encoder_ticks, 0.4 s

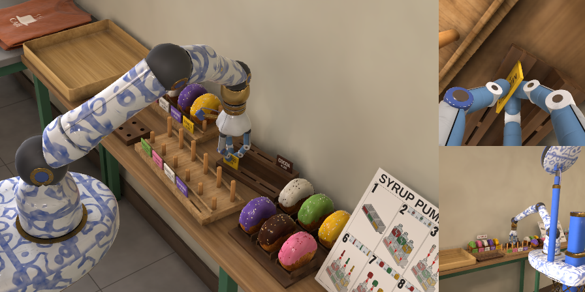R joints 26 49 40 89 -37 55 15, 581 1 53, 0 0 -100, 98 17 1, 2, tips 0 -11 147, 6 5 147, -6 5 147. Torso joints 509. Base. Camera -320 -1092 1170, 49 62 -61, 80 -60 3
2349,2611,2504,3065,1631,2669,2224,2,0,-11,147,6,5,147,-6,5,147,509,0,0,2048

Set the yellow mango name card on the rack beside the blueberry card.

2377,2548,2533,3073,1669,2723,2207,0,0,-4,144,0,-1,143,-1,0,143,509,0,0,2048
